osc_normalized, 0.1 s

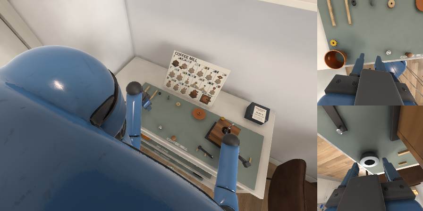R 461 -169 44, -3 -45 -89, 100 -7 0, 72. L 365 404 173, 26 -2 -97, -8 -100 0, 35. Base. Camera 82 47 882, 40 37 -84, 67 -74 0

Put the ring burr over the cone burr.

[0.002, -0.003, -0.005, 0.000, 0.000, 0.000, -0.53, 0.000, 0.000, 0.000, 0.000, 0.000, 0.000, 0.25, 0.000, 0.000, 0.000]
